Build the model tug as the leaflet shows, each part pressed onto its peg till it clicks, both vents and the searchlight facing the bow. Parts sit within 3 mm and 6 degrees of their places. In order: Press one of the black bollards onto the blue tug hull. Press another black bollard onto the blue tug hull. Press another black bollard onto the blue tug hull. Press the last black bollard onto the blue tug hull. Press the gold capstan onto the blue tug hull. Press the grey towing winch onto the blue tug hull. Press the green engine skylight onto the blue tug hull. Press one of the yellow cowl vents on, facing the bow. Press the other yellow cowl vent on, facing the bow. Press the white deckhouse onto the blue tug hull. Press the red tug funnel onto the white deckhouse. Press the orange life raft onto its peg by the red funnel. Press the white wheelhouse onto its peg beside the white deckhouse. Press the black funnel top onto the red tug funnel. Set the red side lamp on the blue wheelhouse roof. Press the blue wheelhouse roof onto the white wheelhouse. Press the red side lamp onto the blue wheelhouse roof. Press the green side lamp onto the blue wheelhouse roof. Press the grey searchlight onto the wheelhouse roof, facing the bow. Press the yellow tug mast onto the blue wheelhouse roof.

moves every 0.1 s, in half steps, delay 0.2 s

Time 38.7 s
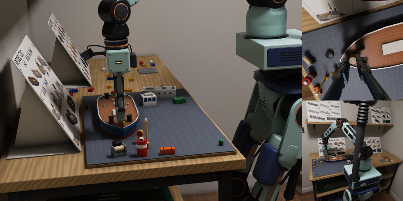C516 R473606585500600500486500599018e530483626

R502520502
R502522502
hold
hold
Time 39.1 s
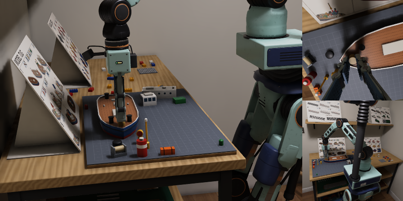C516 R473606585499600500486500599018e530483626

R502508502
R500498500
R500496500
hold
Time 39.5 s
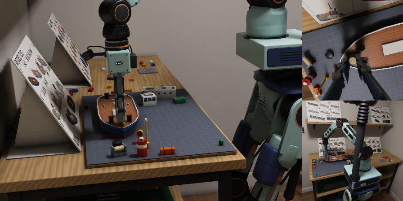C516 R473606585500600500486500599018e530483625

hold
R500496500500500500510
R500498500500500500509
R500500500
hold
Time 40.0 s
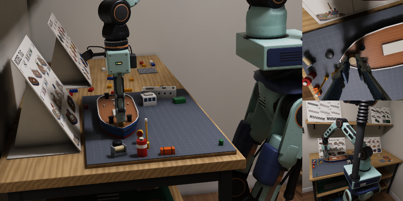C516 R473606585500600500486500599020e530483625

hold
hold
R501476496500504500500
R499456488500514500500
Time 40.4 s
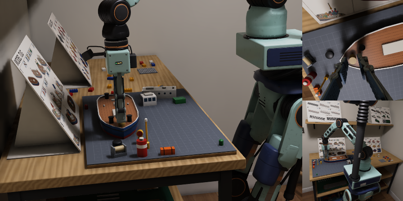C516 R473606585500600500486500599027e530483625

R501456465500534500500
R501478447500554500520
R502498434500564500500
R502510434500566500500
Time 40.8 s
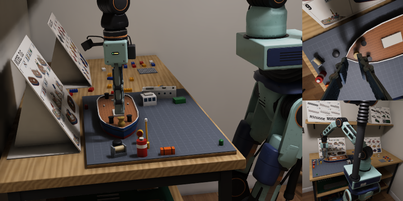C516 R473599582500600500499500600027e533481624

R500516434500564500500
R500516434500564500500
R500516434500566502500
R500518436500564502500
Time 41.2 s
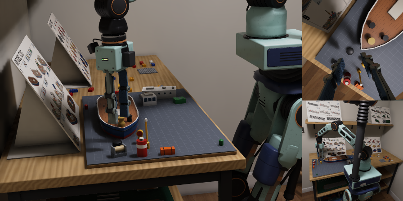C516 R473600568500600500546500589047e535489614

R502520444498556500500
R500522453498548500500
R499524467498534502500
R500526482500518502500
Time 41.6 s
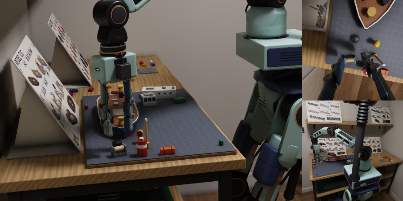C516 R473604554500600501581499559047e536500605

R498516492500508500500
hold
R500500500498500500500
hold
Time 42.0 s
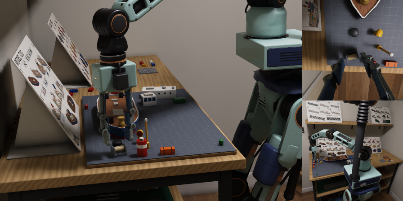C516 R473609549500600501590499543047e536507602

hold
R500520500
R500540500
R500540500
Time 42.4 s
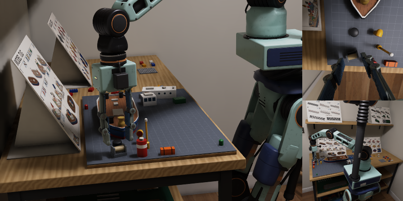C516 R473609549500600500590500544047e536507602

R498524500
hold
hold
hold
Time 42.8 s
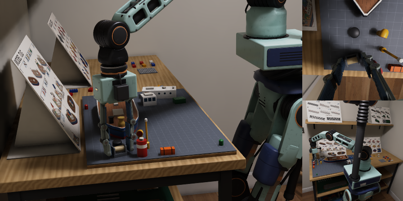C516 R473616550500600500590500544047e535511601

R500500500500500500460
R500500500500500500460
R500500500500500500460
R500500500500500500463
hold
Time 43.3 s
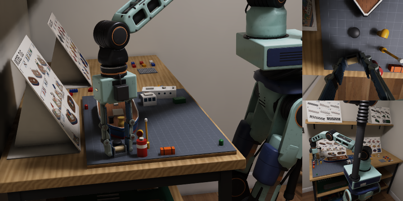C516 R473616550500600500590500544037e535511601

hold
hold
hold
R500476500
R500450502
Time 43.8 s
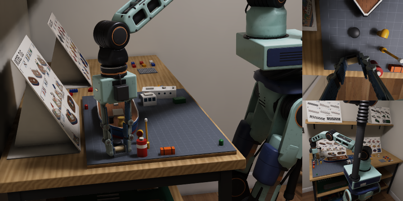C516 R473616550500600500590500544035e535511601

R499428513500502500500
R499424531500504500500
R495442562500506500500
R493468588502508498500
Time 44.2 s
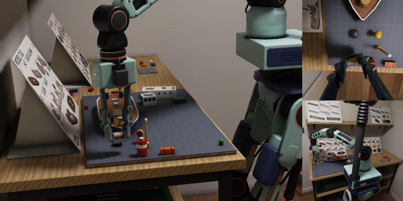C516 R472605551499600500590501543035e536504603

R491492598502508498500
R491500600502508500500
R492502602502510500500
R491502600500510500500
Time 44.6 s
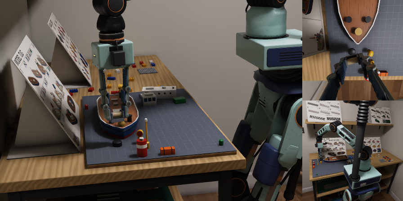C516 R471599570500600500593500538035e538489610

R489504601500510500500
R490504603502508500500
R491502600502508500500
R491502598502510500500
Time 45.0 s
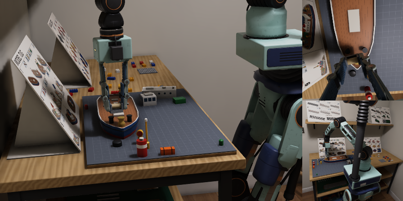C516 R469599589499600499595501532035e537480620

R491502600502510500500
R491504600500508498500
R491504600500508498500
R490504603502510500500
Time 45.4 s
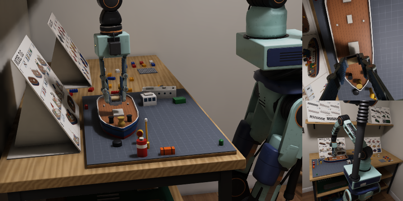C516 R467600614500600500597500525035e535475628

R489504601502510500500
R490504596502508500500
R492510586500508500500
R493516571500506500500
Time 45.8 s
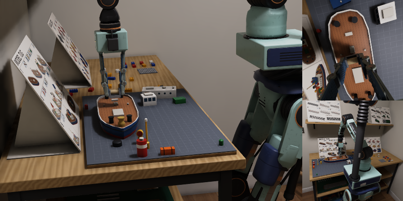C516 R465601636500600500598500518035e532473638

R496522546502504500500
R497522523
R498512509
R501504504500500502500
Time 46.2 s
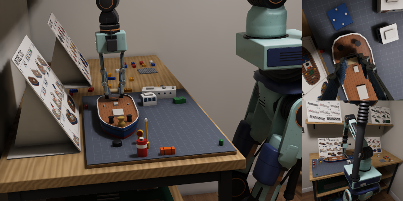C516 R464605649501600500599499514035e528474645

hold
hold
R500502498
R498506500
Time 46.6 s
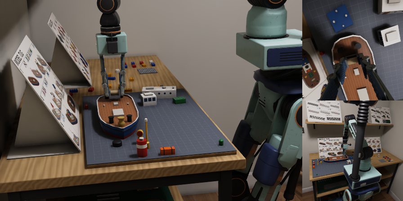C516 R464606650500600501599500514035e527474645

R500510500
R500512500
R500508500498500500500
hold
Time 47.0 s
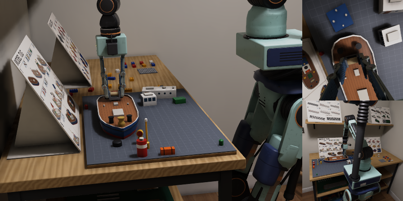C516 R464607650500600501599500514035e527475645

hold
hold
R502510500
R504520499
R504522499
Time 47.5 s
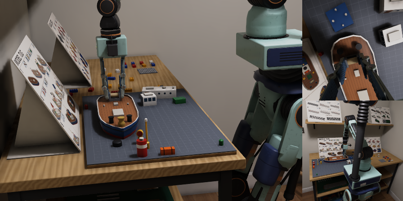C516 R464608650500600500599500514035e526475645

hold
hold
R502508500
R500498500
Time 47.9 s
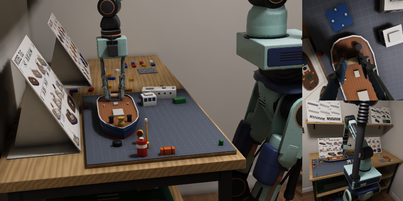C516 R464608650499600500599501514035e526476645

R500496500
hold
hold
R500498500500500500510
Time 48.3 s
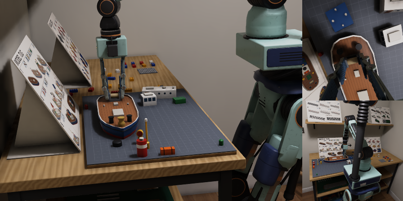C516 R464608650500600500599500514035e526476645

R500500500500500500508
hold
hold
hold
hold
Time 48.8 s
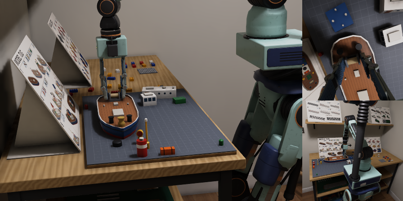C516 R464608650500600500599500514043e526476645

hold
R500474500
R504448499500498500500
R523436503500480500500
R543442509500462500500
R559468516500446500500
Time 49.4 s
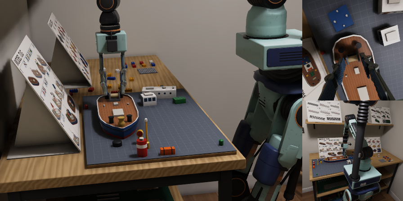C516 R464603650500600500599500515043e529472646

R569500518500436498500
R573518517502432498500
R575520516502432498500
R576520518500432498500
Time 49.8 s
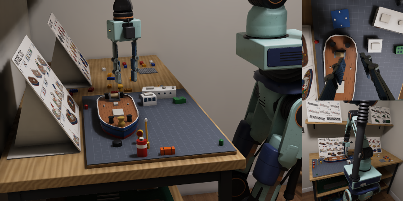C516 R474595652499600500590501545043e538463652

R576522518500432500500
R576522518500430500500
R576520518500432498500
R574522519500432498500
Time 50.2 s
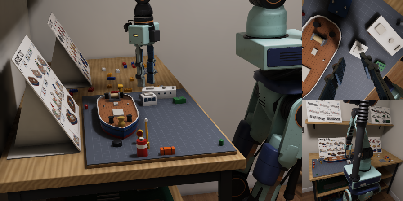C516 R493600656499600500550500586043e543458658

R574524519500432498500
R565524514502440500500
R554524513502452500500
R537526508500466498500
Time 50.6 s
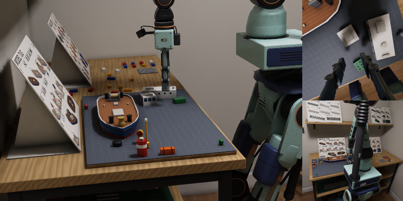C516 R509605660500600500501500600043e546456664

R520526506500480498500
R509516502
hold
hold
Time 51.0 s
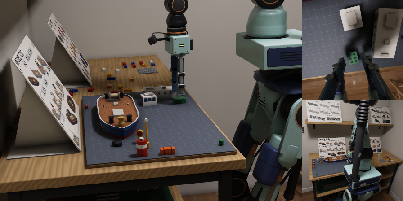C516 R517611662500600500474500596043e544457666

hold
hold
hold
R500514502
R500528502
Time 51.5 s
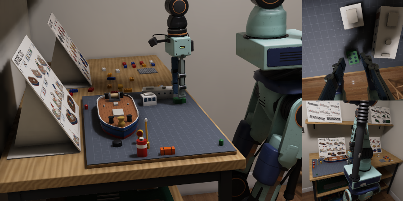C516 R518611662500600500473500596043e543457666

R500528500
R498520500
R500510500
hold
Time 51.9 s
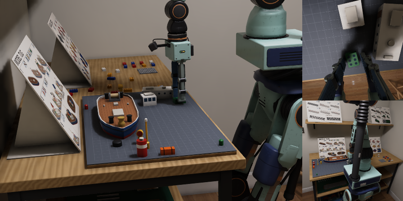C516 R518615662500600500473500596043e539460665

hold
R500500500500500502460
R500500500500500500460
R502500500500500500460
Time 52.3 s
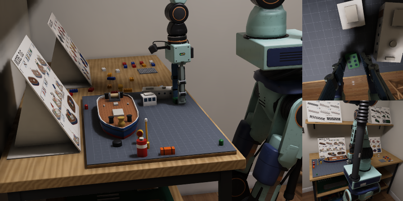C516 R518617662500600500473500596043e537461665

R500500500500500500467
hold
hold
hold
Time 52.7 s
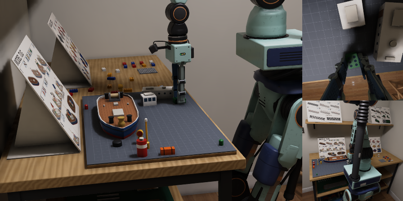C516 R518617662500600500473500596030e537461664

hold
R493478497500494500500
R479456490500484500500
R454450477500464500500
R432456468500446500500
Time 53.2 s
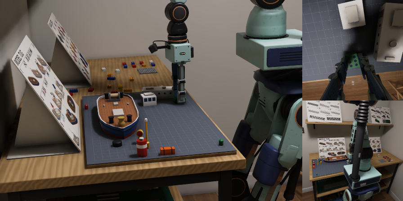C516 R517615662500600500472500596029e539460665

R418466463500436500500e493504522
R418474461500436500500
R416480461498436500500
R418482461498436500500
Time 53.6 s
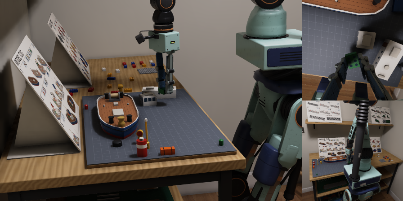C516 R506606657500600500445500583029e543458668

R418480461498434500500
R418482461500434502500
R418486461500434502500
R420492462500438502500
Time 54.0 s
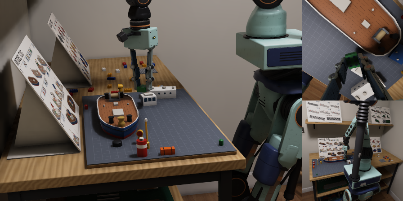C516 R486601647501600500409501541029e535463671

R432512468498448502500
R452532476498460500500
R474538485498478502500
R491532496500492502500
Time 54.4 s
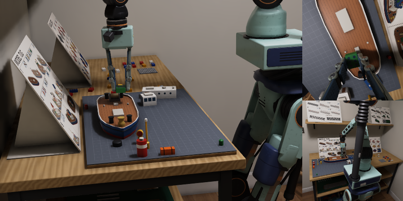C516 R469600640500600500400500497029e526472672

R500518500
R500506500
hold
hold
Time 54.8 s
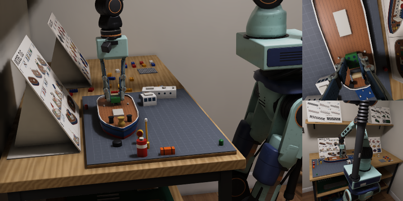C516 R465607638500600500401500486029e521478672

R502504500
R502508500
R502510500
R500510500
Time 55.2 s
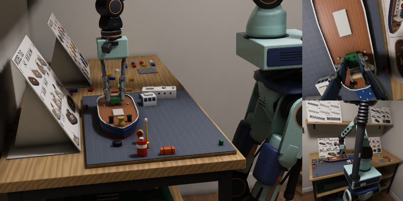C516 R466607638500600500401500486029e521478671

hold
R500504500
hold
hold
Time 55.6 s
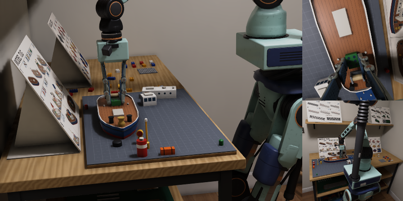C516 R466609638500600500401500486029e520479671

R502512500
R502520502
R502522502
hold
hold
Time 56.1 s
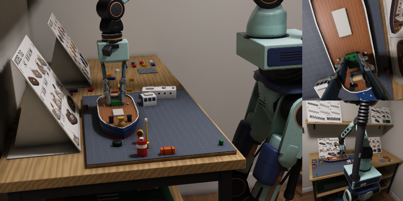C516 R466609638499600500401499486029e520479671

R502508500
R500500500
R500496500
hold
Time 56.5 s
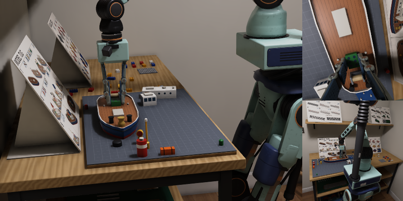C516 R466609638500600500401500486029e520479671

hold
R500498500500500500510
R500500500500500500507
hold
hold
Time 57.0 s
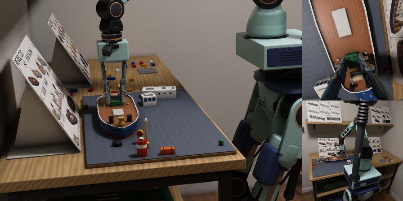C516 R466609638499600500401499486035e520479671

hold
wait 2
R500478502500502500500
R500454508500506500500
R501446531500526500500
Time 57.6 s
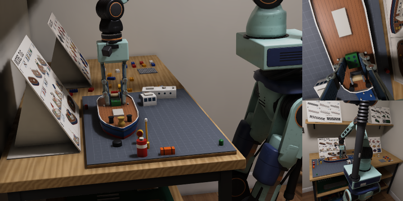C516 R466609638500600500401500486036e520479671

R500454557500546500494
R500476574500556500500
R501494578500562498500
R501504578500564498500
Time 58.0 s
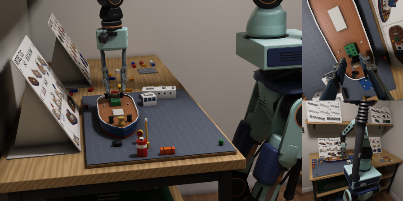C516 R466599644499600500400499505036e526472674

R501506578500562500500
R501506580500562500500
R501506580500562500500
R501506580500562500500
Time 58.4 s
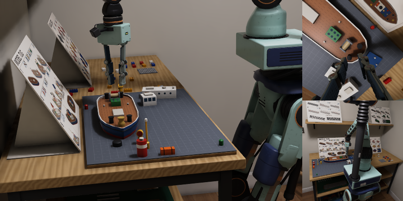C516 R466599661500600500413500550030e528470678

R501506578502562500500
R499506578502564500500
R500508576500562500500
R501512569500554500500
